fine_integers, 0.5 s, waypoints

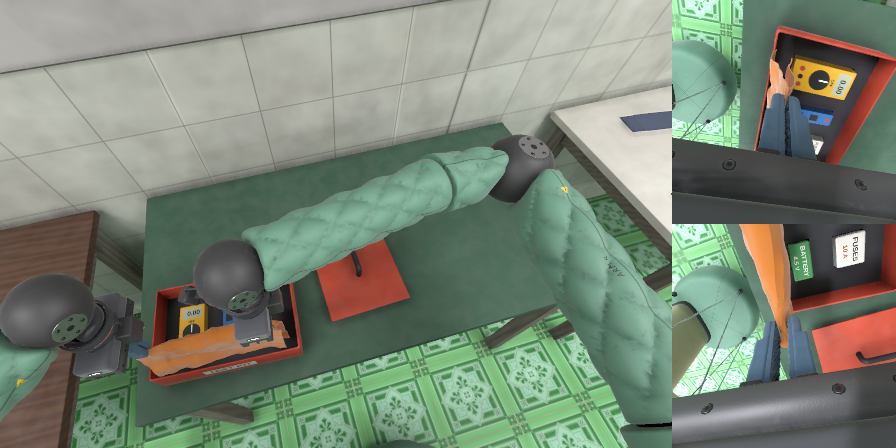R 514 228 207, 0 -1 -100, 100 -5 0, 10. L 526 445 207, 0 0 -100, 100 -5 0, 2. Base. Camera 305 138 801, 53 -12 -84, -26 -97 -3
51421,22788,20687,22716,21624,-120,958,52560,44461,20663,22766,21587,-36,211,0,0,0

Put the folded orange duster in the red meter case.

60443,22721,8834,22735,21635,-30,759,61540,44399,8887,22794,21609,12,346,0,5,11
